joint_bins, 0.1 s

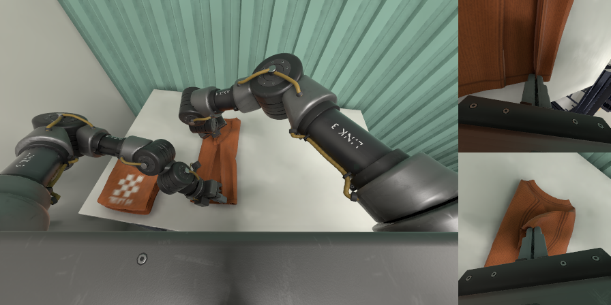R joints 88 -20 -121 65 -70 -22 -30, 600 55 48, 54 -15 -82, 37 -84 40, 2. L joints 67 30 -106 131 -39 -30 -16, 292 25 26, -5 -60 -80, -7 -80 60, 3. Torso joints 739. Base. Head 0 58. Camera 119 1 621, 53 0 -85, 0 -100 0

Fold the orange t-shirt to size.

129 132 129 133 129 128 129 10 128 128 128 128 128 128 128 11 128 128 128 128 128 128
